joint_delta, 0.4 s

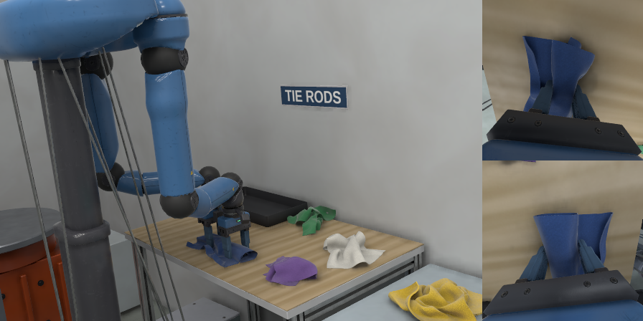R joints -29 -8 96 0 -88 -59, 345 -67 875, 0 0 -100, -100 2 0, 59. L joints -31 -7 95 0 -89 -60, 349 56 878, 0 0 -100, 100 -2 0, 38. Torso joints 845. Base. Camera -632 -1452 1544, 58 78 -22, 79 -61 -9

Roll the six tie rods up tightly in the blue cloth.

R501501498500500499495 L500500499500500500490 B500500500
